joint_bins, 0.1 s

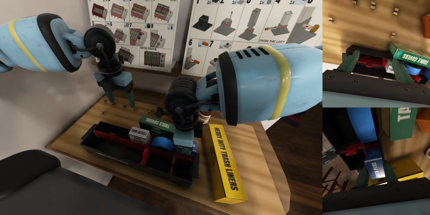R joints 145 4 -111 106 -67 79 1, 392 -10 127, 1 -22 -97, 100 1 0, 34. L joints 145 55 -106 112 -73 91 55, 461 272 196, 0 0 -100, 0 -100 0, 82. Torso joints 390. Base. Camera 199 25 477, 68 22 -70, 30 -95 0

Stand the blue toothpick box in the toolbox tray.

126 127 127 128 126 126 129 0 128 128 128 128 128 128 128 190 128 128 128 128
